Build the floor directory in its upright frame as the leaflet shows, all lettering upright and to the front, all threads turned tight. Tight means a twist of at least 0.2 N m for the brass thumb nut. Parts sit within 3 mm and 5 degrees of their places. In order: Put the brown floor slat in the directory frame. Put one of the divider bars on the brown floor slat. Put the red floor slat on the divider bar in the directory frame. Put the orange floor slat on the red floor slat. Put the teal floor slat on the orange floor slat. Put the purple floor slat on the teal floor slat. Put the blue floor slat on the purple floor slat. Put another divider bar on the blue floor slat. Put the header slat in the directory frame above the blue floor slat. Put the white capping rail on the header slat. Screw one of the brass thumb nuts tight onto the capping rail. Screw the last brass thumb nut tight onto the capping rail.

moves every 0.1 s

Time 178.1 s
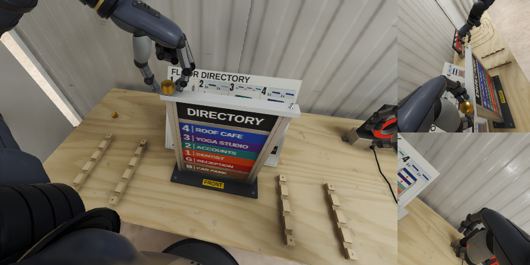C549 R607578313519591536517461590024t515527624i524566625m507567625r490540567l479539559e634547203 L484547320500600500401500483030t515478624i524433625m506433625r490458556l478458551e390536312 E523550

Lr500502506l500501504
Lr500500502l500501503
Lr500501503l500499504
Lr500501503
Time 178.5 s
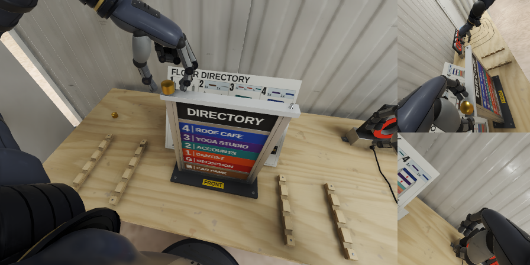C549 R607578313519591536517461590024t515527624i524566625m507567625r490540567l479539559e634547203 L484547320500600500401500483042t514482624i524426625m506425625r490460563l478460557e390536312 E523550

Li499499500l500500502
L500499499500491500500r500500502l500500501
L500499499500475500500
L500499499500464500500r500499502l501500501
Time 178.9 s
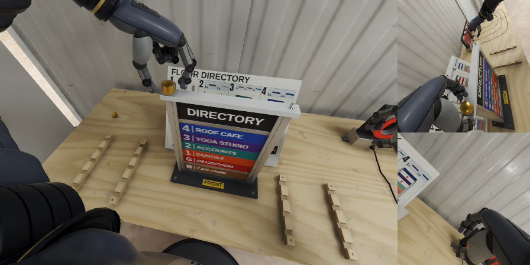C549 R607578313519591536517461590024t515527624i524566625m507567625r490540567l479539559e635547203 L484547320500600500408500460042t515482624i523425625m506425625r490460565l478460558e390535312 E523550

L500499499500460500500e505482499
L500499500500459500500l501501501
L500499500500459500500
L500499499500460500500
